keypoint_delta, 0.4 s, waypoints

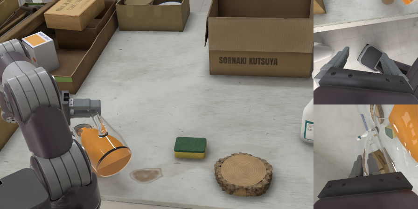R -244 764 1077, 98 15 10, -17 96 23, 19. L -571 806 848, 33 90 28, 81 -12 -57, 94. Camera 993, -6 58 81, 100 10 0

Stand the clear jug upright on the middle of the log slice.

R508501485499519503498502504 L500500499500500501500499501
